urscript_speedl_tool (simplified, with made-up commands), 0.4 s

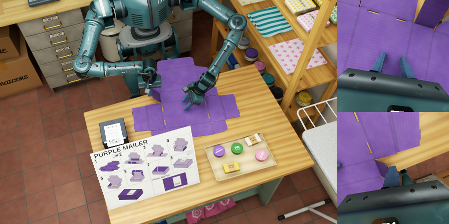R -141 1499 1074, -7 100 -2, -99 -7 -14, 0. L 39 1544 1034, -50 86 -8, -16 0 99, 40. Base. Camera 2442, -3 84 54, 100 3 0

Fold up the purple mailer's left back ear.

right: speedl(in_tool([-0.001, -0.059, -0.020, 0.00, 0.00, 0.00]), a=5)
right: rq_move(254)
left: speedl(in_tool([0.000, 0.000, 0.000, 0.00, 0.00, 0.00]), a=5)
left: rq_move(162)
set_base([0.000, 0.000, 0.000])
